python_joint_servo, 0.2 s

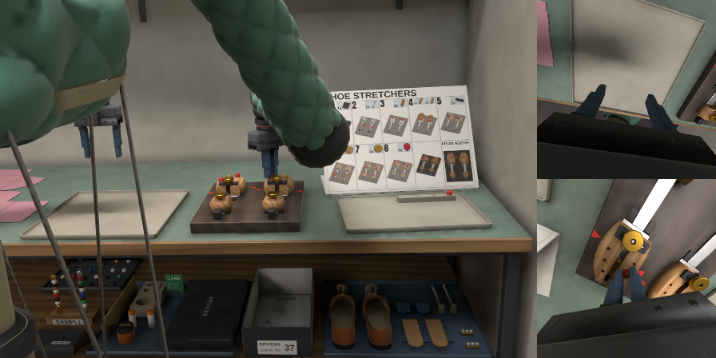R joints 38 11 -43 71 32 -94 153, 852 -41 78, 0 0 -100, -88 47 0, 13. L joints 46 60 -72 114 62 -79 70, 626 326 173, 0 0 -100, 30 -95 0, 70. Torso joints 945. Base. Camera -509 -623 507, 88 38 -29, 38 -92 -5
right.servo_j([0.665, 0.183, -0.756, 1.231, 0.551, -1.637, 2.671])
right.gripper.move(0.013)
left.servo_j([0.810, 1.046, -1.263, 1.986, 1.081, -1.385, 1.230])
left.gripper.move(0.070)
torso.move(0.945)
base.move(0.000, 0.000, 0.000)

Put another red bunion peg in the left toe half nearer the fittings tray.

right.servo_j([0.662, 0.182, -0.756, 1.228, 0.550, -1.631, 2.670])
right.gripper.move(0.000)
